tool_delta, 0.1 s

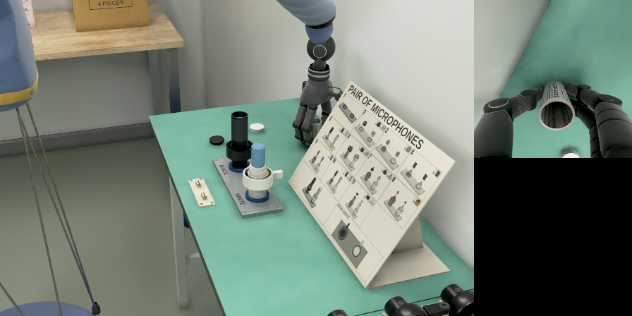R 221 753 1510, -1 100 0, -69 -1 -72, 35, tips 0 -28 176, 15 30 178, -15 29 178. Base. Camera 1576, 0 48 88, 100 0 0

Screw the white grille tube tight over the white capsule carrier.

R500501497500500499485t500505499i500497499m500496499 B500500500
